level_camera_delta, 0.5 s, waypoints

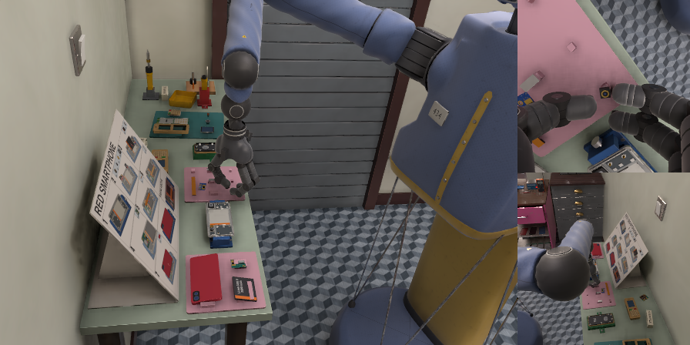R -27 773 1042, -1 100 -1, 83 0 -55, 13, tips 0 -19 159, 15 17 160, -15 16 160. Camera 800, 4 56 83, 100 -7 0

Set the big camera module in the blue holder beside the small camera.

R501510497500500500501t500500500i500500500m500500500
